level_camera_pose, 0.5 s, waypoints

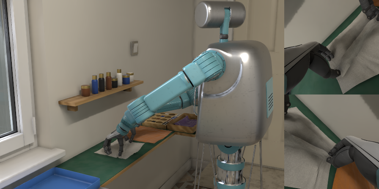R -74 663 1839, 1 100 -1, -88 1 47, 0, tips 15 41 122, 20 54 125, 3 53 123. L -143 661 1656, 1 100 -1, 88 -1 -47, 45, tips 15 -17 125, 21 -77 125, 4 -77 125. Base. Camera 678, 0 21 98, 100 1 0
R481666710501600499412501547000t500500500i500500500m500500500 L464665664501600499588499453045t500500500i500500500m500500500 B500500500

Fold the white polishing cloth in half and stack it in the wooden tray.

R482666710500600500412500547000t503522490i500484493m501494497 L464666664500600500589500454045m500500499
